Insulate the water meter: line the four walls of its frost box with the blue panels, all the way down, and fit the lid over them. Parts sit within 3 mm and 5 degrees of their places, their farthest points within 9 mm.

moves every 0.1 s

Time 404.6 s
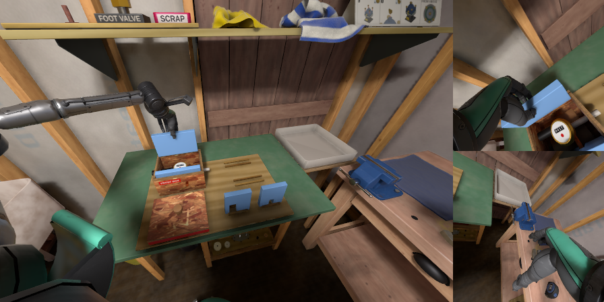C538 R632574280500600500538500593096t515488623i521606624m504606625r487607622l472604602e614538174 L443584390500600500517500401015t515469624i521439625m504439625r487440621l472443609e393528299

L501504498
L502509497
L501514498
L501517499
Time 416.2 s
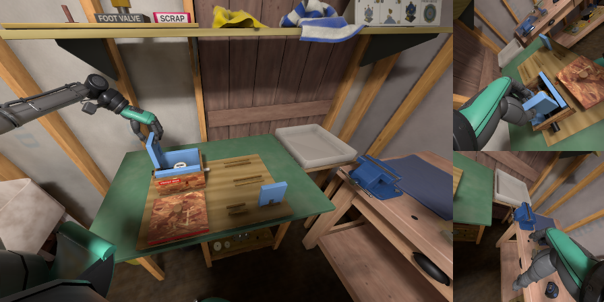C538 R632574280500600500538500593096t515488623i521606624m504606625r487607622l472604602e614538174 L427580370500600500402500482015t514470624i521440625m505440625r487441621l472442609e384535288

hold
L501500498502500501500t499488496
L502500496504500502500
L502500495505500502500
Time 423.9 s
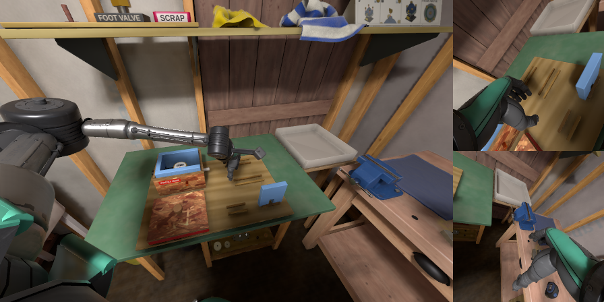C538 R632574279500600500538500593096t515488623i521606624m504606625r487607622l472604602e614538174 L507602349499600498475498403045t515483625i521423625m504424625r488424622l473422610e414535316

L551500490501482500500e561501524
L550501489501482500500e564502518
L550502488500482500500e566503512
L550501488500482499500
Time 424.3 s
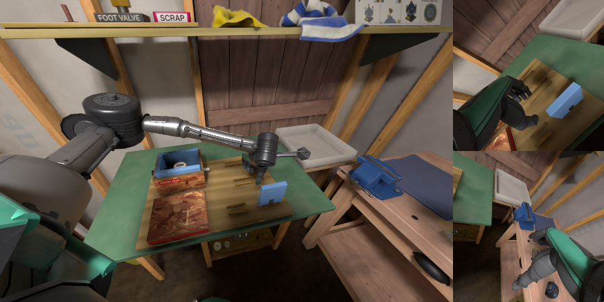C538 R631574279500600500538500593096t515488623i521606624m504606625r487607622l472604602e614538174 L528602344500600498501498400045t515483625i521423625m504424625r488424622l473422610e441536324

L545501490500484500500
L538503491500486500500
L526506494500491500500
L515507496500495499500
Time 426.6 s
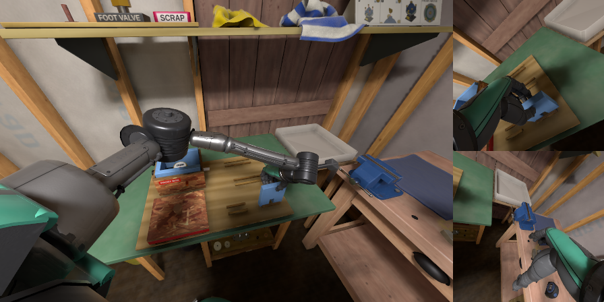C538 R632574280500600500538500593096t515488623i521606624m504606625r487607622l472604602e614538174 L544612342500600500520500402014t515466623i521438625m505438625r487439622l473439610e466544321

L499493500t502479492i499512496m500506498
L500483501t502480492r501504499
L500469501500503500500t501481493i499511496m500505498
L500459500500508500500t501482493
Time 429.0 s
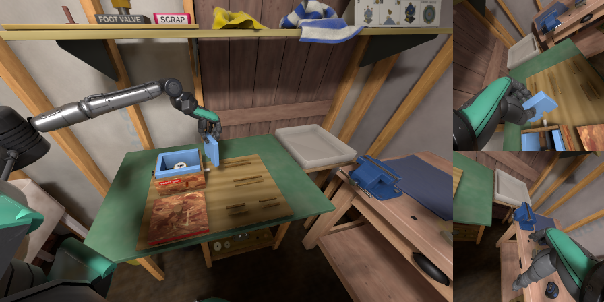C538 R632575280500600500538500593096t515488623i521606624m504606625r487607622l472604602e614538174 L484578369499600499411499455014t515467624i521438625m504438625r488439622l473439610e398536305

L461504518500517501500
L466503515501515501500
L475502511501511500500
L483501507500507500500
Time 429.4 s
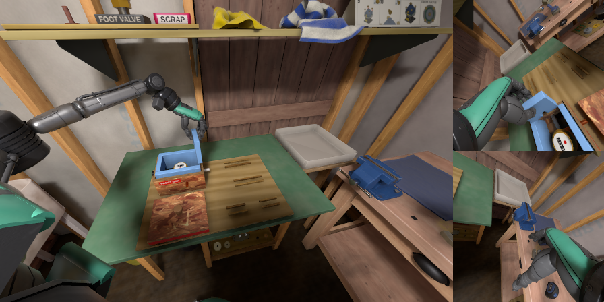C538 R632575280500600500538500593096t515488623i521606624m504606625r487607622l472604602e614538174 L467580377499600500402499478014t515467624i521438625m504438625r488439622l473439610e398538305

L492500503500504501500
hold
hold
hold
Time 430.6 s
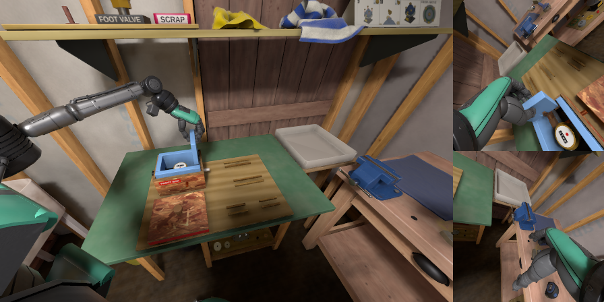C538 R632575280500600500538500593096t515488623i521606624m504606625r487607622l472604602e614538174 L465581375496600508401497485014t515467624i521438625m504438625r488439622l473439610e396538303

L500507498
L500507499499500500500
L500507501498500499500
L500509503497500499500
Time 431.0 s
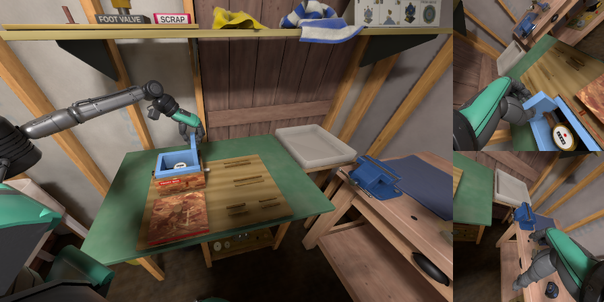C538 R632575280500600500538500593096t515488623i521606624m504606625r487607622l472604602e614538174 L465585375496600507401497485014t515467624i521438625m504438625r488439622l473439610e396538303

L499511505496499499500e504499504
L499513505495500498500
L498517506495500498500
L498523505496500498500
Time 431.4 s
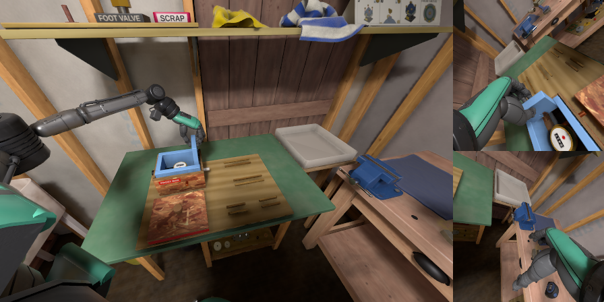C538 R632574280500600500538500593096t515488623i521606624m504606625r487607622l472604602e614538174 L465589377499600500401499485014t515467624i521438625m504438624r488439622l473439610e398538305

L498530503498500498500
L499533501499500498500
L500533501
L501530501
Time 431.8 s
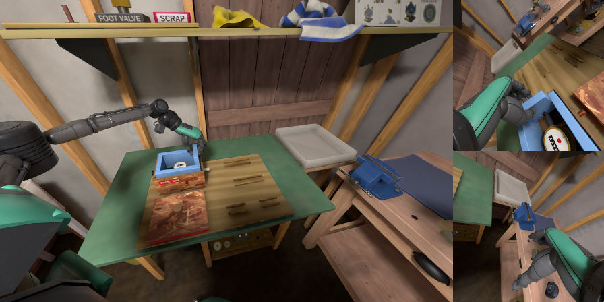C538 R632574280500600500538500593096t515488623i521606624m504606625r487607622l472604602e614538174 L465601378501600499401501485014t515467624i521438625m504438624r488439622l473439610e399542306

L501527501
L501521501500500501500
L501515501500500502500
L501509501500500502500t497485494m500503499
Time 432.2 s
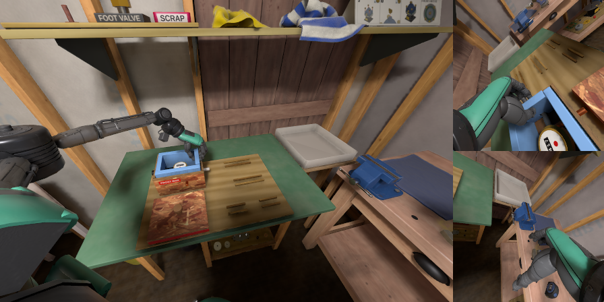C538 R632574280500600500538500593096t515488623i521606624m504606625r487607622l472604602e614538174 L466608378499600499401499485014t515467624i521438625m504438624r488440622l473439610e401544307

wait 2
Lt498482494i500509497
Lt498480493i500510497m501504499r500504498
hold
Lt498485495i500508497m500503499r500503499
L500501500t499495498i500503499m500501499r500501500
L500500500t500501500i500499500m499499500r500499500l500499500
L500499501t500501500i500499500m500498500r500498500l500498500
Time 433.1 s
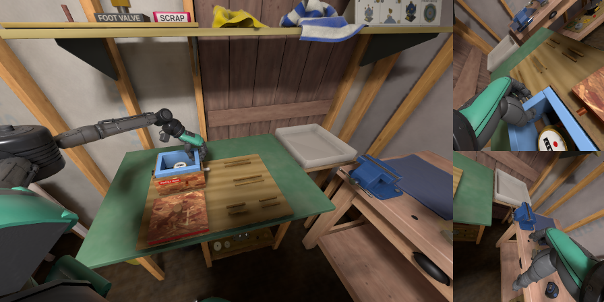C538 R632574280500600500538500593096t515488623i521606624m504606625r487607622l472604602e614538174 L466609378499600499401499485016t515469624i522438625m504438624r488439621l473439610e401545307

L499497501t500501500i500498500m500498500r500498500l500497500
L499490500t499502500i500497500m500497500r500497500l500497500
L496483499t499506500i500494500m500494500r500493500l500493500
L489484499501498500500t500507500i500494500m500493500r500491500l500491500
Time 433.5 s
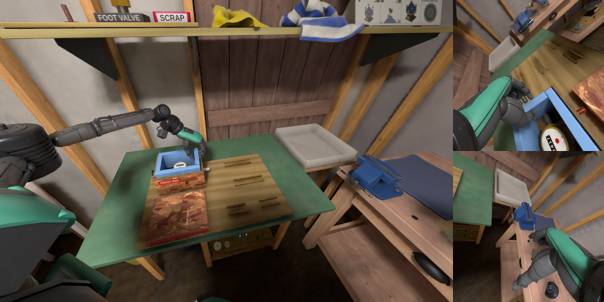C538 R632574279500600500538500593096t515488623i521606624m504606625r487607622l472604602e614538174 L465605378499600499401499485023t515472624i522434625m504434624r488435621l473434610e400544306

L482490498501496500500l500492500
L484499499501496500500m500497501
L490506500500497500500t500501501
L498510500500498500500i499499501
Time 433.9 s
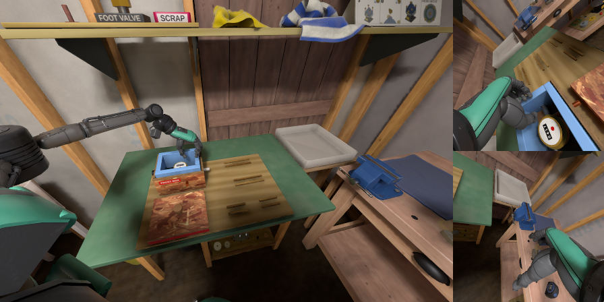C538 R632574280500600500538500593096t515488623i521606624m504606625r487607622l472604602e614538174 L459604378499600500402499479033t515477624i522429625m504429625r487428621l473426610e397543303

L503510501e502499502
L504508501
hold
Li500495501
Li500494501
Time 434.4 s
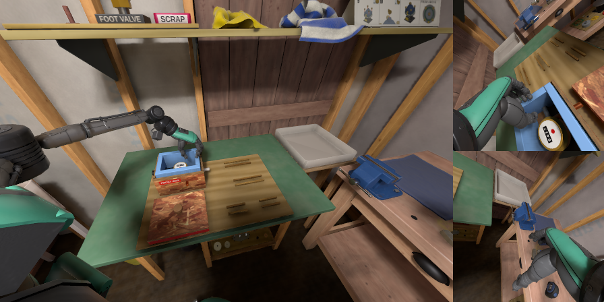C538 R632574280500600500538500593096t515488623i521606624m504606625r487607622l472604602e614538174 L460605378500600501402500479031t515477625i521433625m504430625r487428621l473426610e397542304

Li500493501m501498501
Li500492501
L499506500t500502499i500490501m501496501r500498500l500498499
L498499500t500508500i500483501m500489501r500493500l500493499
L498491499t500509500i501481501m500486501r500491500l500492500
L498481492i501485500m500489500
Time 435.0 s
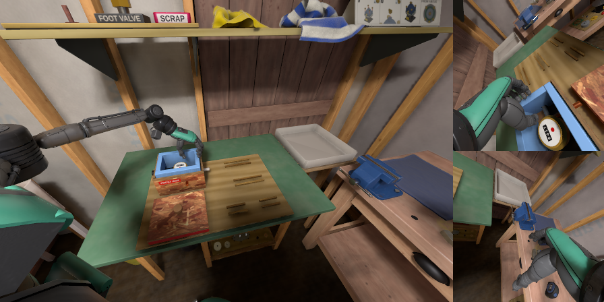C538 R632574280500600500538500593096t515488623i521606624m504606625r487607622l472604602e614538174 L460604378499600500402500479046t515482624i521420626m505423626r487424621l473422609e396542303

L497477482i500501500m500498500l500497500
L496489467i500507500m500503500
L494503455
L493511450499501500500
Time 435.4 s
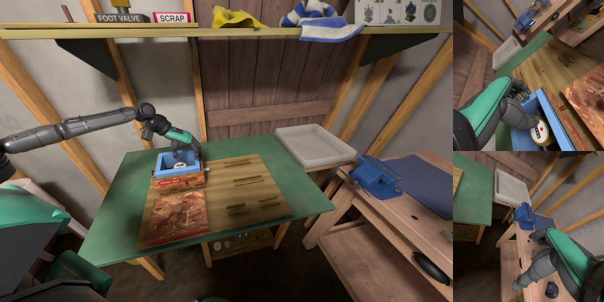C538 R632574280500600500538500593096t515488623i521606624m504606625r487607622l472604602e614538174 L458599365499600501402499479053t515487625i521418626m505419626r487419621l473417609e388540294

L493512450
L494512450
L494513450
L494514450
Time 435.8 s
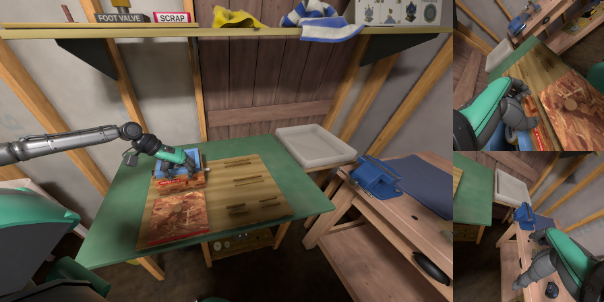C538 R632574280500600500538500593096t515488623i521606624m504606625r487607622l472604602e614538174 L455604346499600501402499479053t515487625i521419626m505419626r487419621l473417609e380537278

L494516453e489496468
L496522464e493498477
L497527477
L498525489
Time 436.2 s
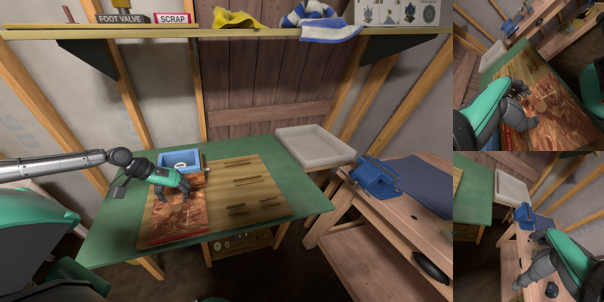C538 R632574280500600500538500593096t515488623i521606624m504606625r487607622l472604602e614538174 L453614328499600500402499479053t515487625i521419626m505419626r487419621l473417609e376535269

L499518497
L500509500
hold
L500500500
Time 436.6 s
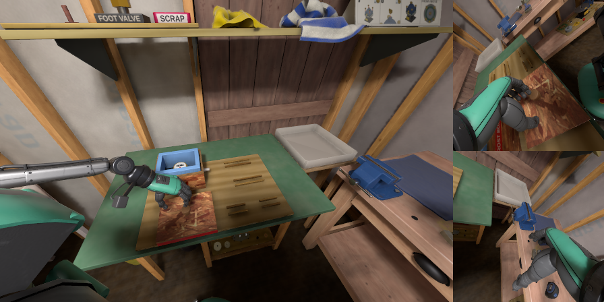C538 R632574280500600500538500593096t515488623i521606624m504606625r487607622l472604602e614538174 L453619327499600500402499480053t515487625i521419626m505419626r487419621l473417609e377535270

hold
hold
hold
L509500499
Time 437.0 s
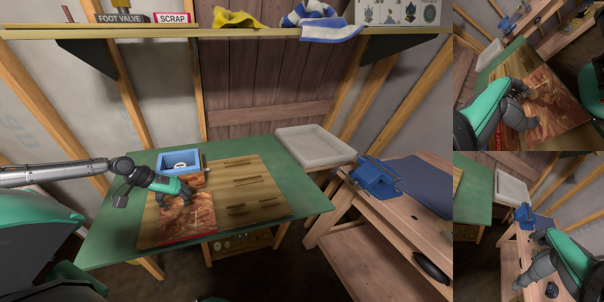C538 R632574280500600500538500593096t515488623i521606624m504606625r487607622l472604602e614538174 L453619327499600500402499479053t515487625i521419626m505419626r487419621l473417609e377535270

L517500498
L519500498501500500500
L517500498
L510500499
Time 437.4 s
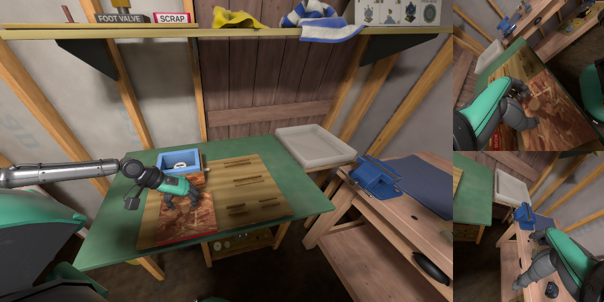C538 R632574280500600500538500593096t515488623i521606624m504606625r487607622l472604602e614538174 L460619326499600501402499479053t515487625i521419626m505419626r487419621l473417609e378537274

L504499500500500499500
L500499500
hold
hold
hold
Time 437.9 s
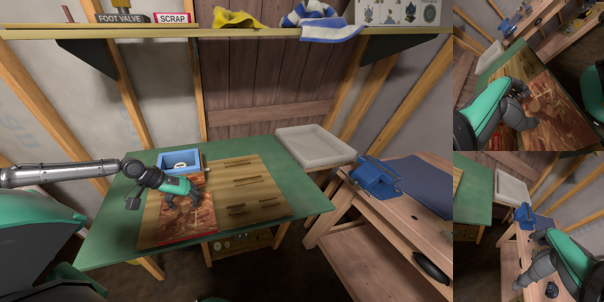C538 R632574280500600500538500593096t515488623i521606624m504606625r487607622l472604602e614538174 L461619326499600501402500479053t515487625i521419626m505419626r487419621l473417609e378537274

L500505500t500495500i500506500m499506500r500506500l500506500
L499511499500499500500t500489500i500511500m499512500r500511500l500511500
L499515499t500488500i500512500m500513500r500512500l500512500
L499516500t500489500i500513500m500513500r500512500l500512500
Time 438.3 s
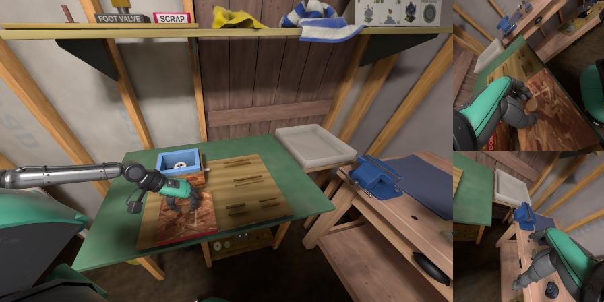C538 R632574280500600500538500593096t515488623i521606624m504606625r487607622l472604602e614538174 L460623326499600501402500478033t515478625i521429626m504430626r487429621l473427609e378537276

L500514500t500490500i500506500m500506500r500505500l500505500
L499511499t500500499i499501499m500501499r500505500l500505500
L498508499t501492497i499503498m500501498r500503500
Lt502484495i499508497m501503498
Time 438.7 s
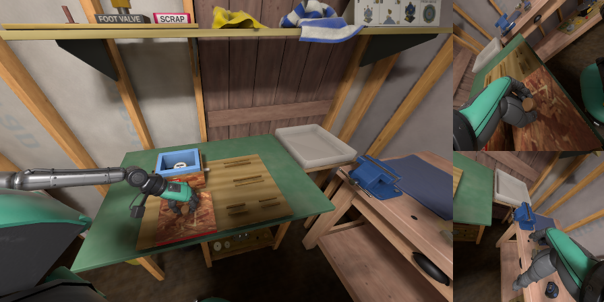C538 R632574280500600500538500593096t515488623i521606624m504606625r487607622l472604602e614538174 L460626326500600501402500478027t515475625i521432626m504433626r487436621l473434609e379538278

Lt502482495i500510498m501505498
Li500510498m500506499r500501500l500501500
L501499500i500511498r500502500l500502500
Lt501485496i499511497m500507498
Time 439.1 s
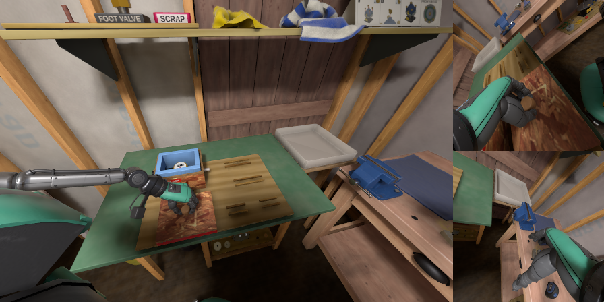C538 R632574280500600500538500593096t515488623i521606624m504606625r487607622l472604602e614538174 L460627326499600501402500478020t515470623i522435625m504436625r487439621l473437609e379538278

Lt501484495i499511497r500503500l500502500
L500498500i499512497l500502500
L500490500
L500480500
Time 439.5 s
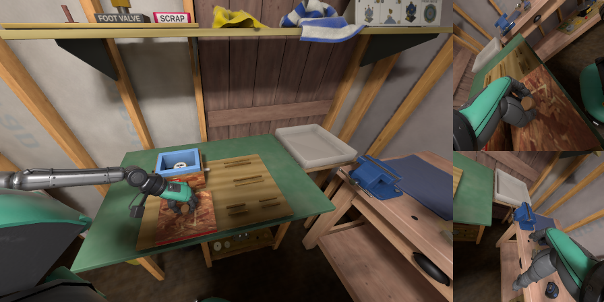C538 R632574280500600500538500593096t515488623i521606624m504606625r487607622l472604602e614538174 L460625326499600501402499479020t515471624i521435625m504436625r487441621l473439609e379538277

L501468500
L500461500
L500455502
L499454505
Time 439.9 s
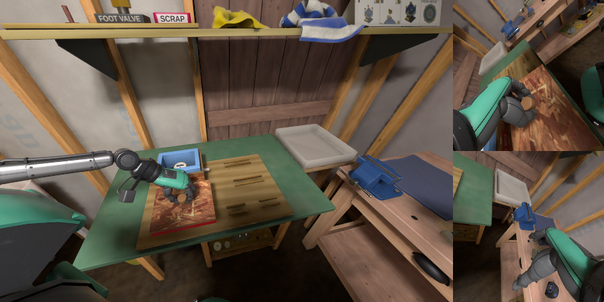C538 R632574280500600500538500593096t515488623i521606624m504606625r487607622l472604602e614538174 L460609326499600501402500479020t515471624i521435625m504436625r487441621l473439609e377535271

L496456513
L493460522
L491467532
L488475541
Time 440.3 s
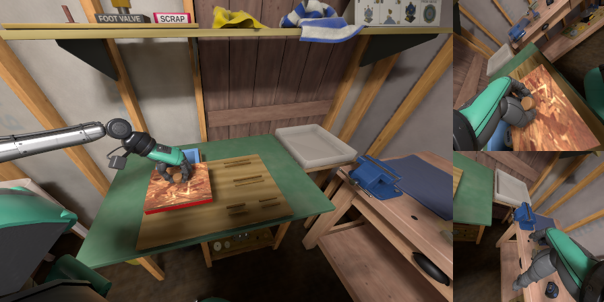C538 R632574280500600500538500593096t515488623i521606624m504606625r487607622l472604602e614538174 L457593337499600501402500479020t515471624i521435625m504436625r487441621l473439609e377535272

L485485548
L484492551
L484496552
L484497552
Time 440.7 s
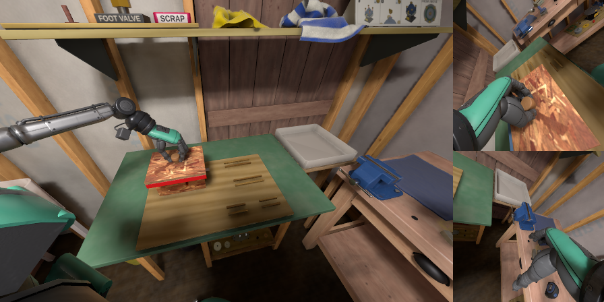C538 R632574280500600500538500593096t515488623i521606624m504606625r487607622l472604602e614538174 L450590359500600500402500479020t515471624i521435625m504436625r487441621l473439609e382537284

L485499548
L487502541
L491507527
L495509514
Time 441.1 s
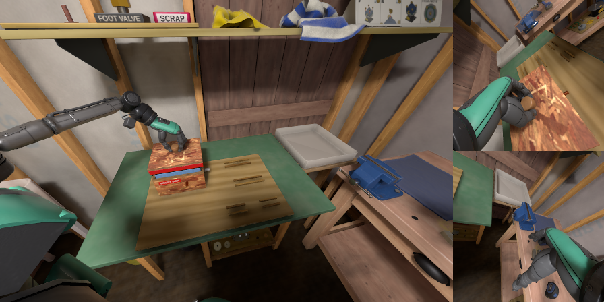C538 R632574279500600500538500593096t515488623i521606624m504606625r487607622l472604602e614538174 L446593374500600500402500479020t515471624i521435626m504436625r487441621l473439609e389540295

L498506505e503499505
Le500497500
hold
hold
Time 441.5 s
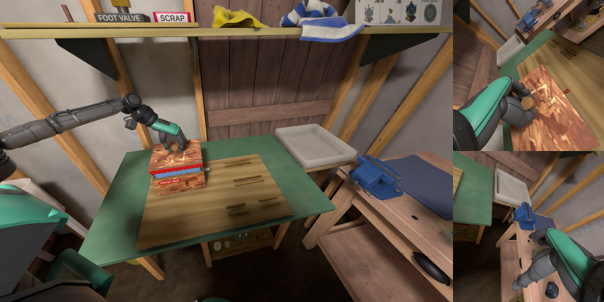C538 R632574279500600500538500593096t515488623i521606624m504606625r487607622l472604602e614538174 L445594375500600501402500479020t515471624i521435625m504436625r487441621l473439609e390539296

hold
L500501500499499500500
L500503499498498501500
L501505499
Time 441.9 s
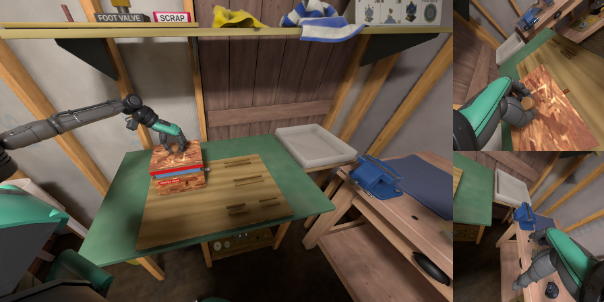C538 R632574279500600500538500593096t515488623i521606624m504606625r487607622l472604602e614538174 L445595375499600499403498477020t515471624i521435625m504436625r487441621l473439609e390539296

L501505499
L500506499499500500500
L500506499
L500507500t500483495
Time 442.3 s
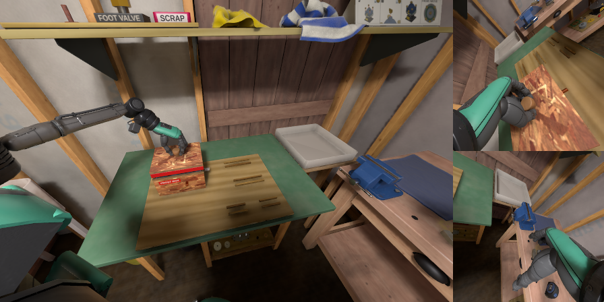C538 R632574279500600500538500593096t515488623i521606624m504606625r487607622l472604602e614538174 L445598374499600498403498477020t515471624i521435626m504436625r487441621l473439609e391540297

L500507500
L500507499
L500506499
L500503500
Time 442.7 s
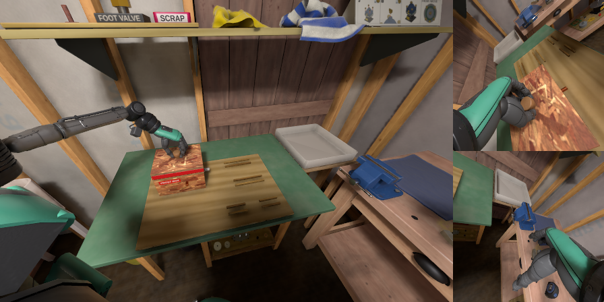C538 R632574280500600500538500593096t515488623i521606624m504606625r487607622l472604602e614538174 L445601374499600498403498477020t514470624i521436625m504436625r487441621l473439609e391541297

hold
L500502500t501483495i499512496m500507498r500501500l499501500
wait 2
Lt501491498i500506499m501503500
L499500500t500499500i500499500m500499500r500499500l501499500
Lt500501500i500499500m500498500r500498500l501498500
L500498500t500501500i500499500r500497500l500497500
L500490500t500502500i500499500m500498500r500497500l500497500
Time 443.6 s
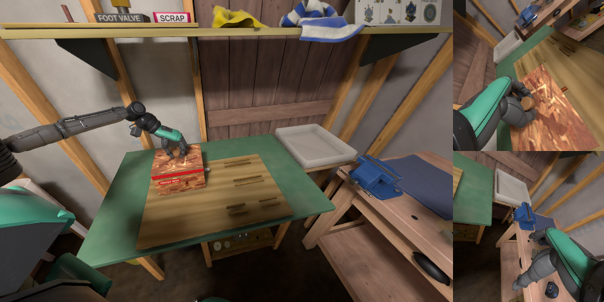C538 R632574280500600500538500593096t515488623i521606624m504606625r487607622l472604602e614538174 L445601375499600498403498477022t514472624i521434625m503435625r487441621l473439609e391541297

L500481499t500502500i500498500m500497500r500497500l500497500
L500472497t500509500i500491500m500491500r500488500l500488500
L499467491t501515500i500485499m501489499r500482500l499484500
L496472477t501518500i500483499m501484499r500484501l499479500
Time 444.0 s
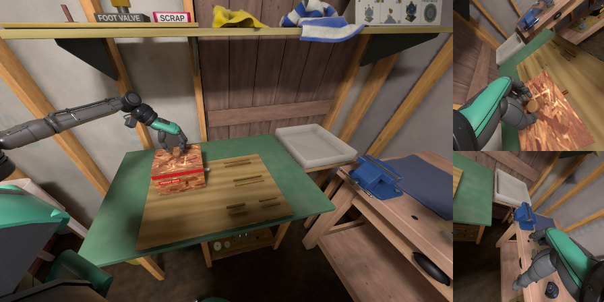C538 R632574279500600500538500593096t515488623i521606624m504606625r487607622l472604602e614538174 L445593374499600498403498477036t514478624i521428626m503428625r487432622l473430609e389539295

L494477465t501517500i500484500m500483500r500483501l500480498
L492482457t500516500i500484500m500482500r500484500l500483496
L491484454t500515500i500487501m500482500r500480500l500486495
L492487456t500514499i500487499m500484500r500481499l500489495
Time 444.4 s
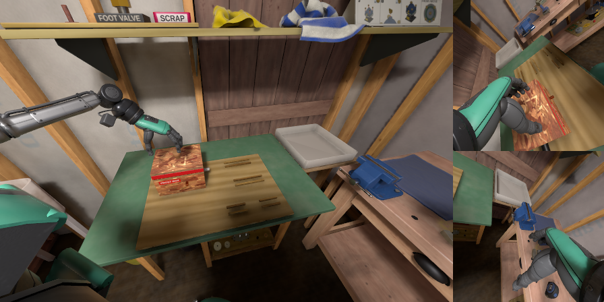C538 R632574280500600500538500593096t515488623i521606624m504606625r487607622l472604602e614538174 L443583359498600499403498477080t515501624i521405625m504406625r487409622l472404607e380536280

L494489461e486498465
L495491470t500504499i500496499m500496500
L497494481
L498498491
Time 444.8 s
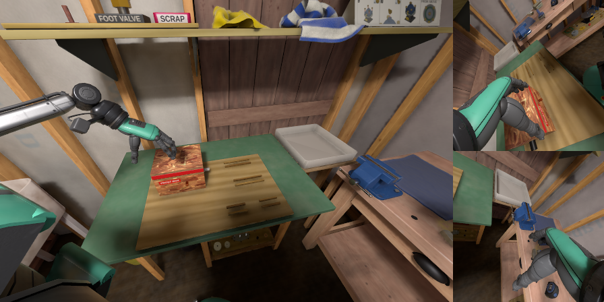C538 R632574280500600500538500593096t515488623i521606624m504606625r487607622l472604602e614538174 L440579343498600499403498477096t515512623i521395624m504394625r487393622l472396602e376535269

hold
L500500500
hold
hold
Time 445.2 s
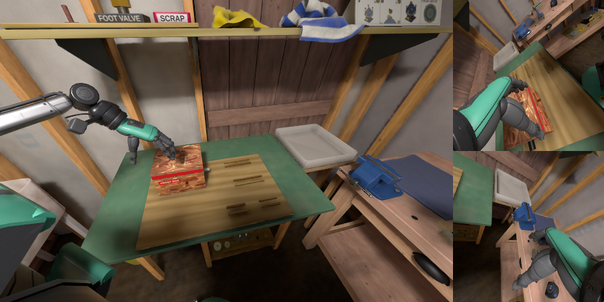C538 R632574280500600500538500593096t515488623i521606624m504606625r487607622l472604602e614538174 L440579342499600498403498477096t515512623i521395624m504394625r487393622l472396602e376535268

hold
hold
hold
hold
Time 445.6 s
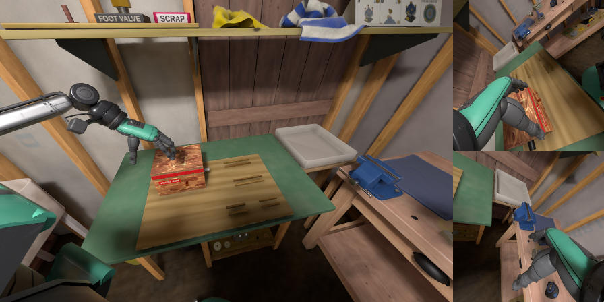C538 R632574280500600500538500593096t515488623i521606624m504606625r487607622l472604602e614538174 L440579342499600498403498477096t515512623i521395624m504394625r487393622l472396602e376535268

hold
hold
hold
hold
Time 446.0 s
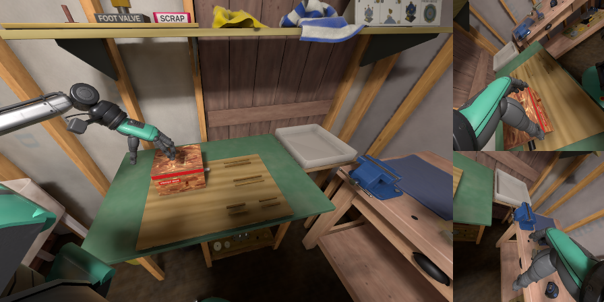C538 R632574280500600500538500593096t515488623i521606624m504606625r487607622l472604602e614538174 L440579342499600498403498477096t515512623i521395624m504394625r487393622l472396602e376535268

done
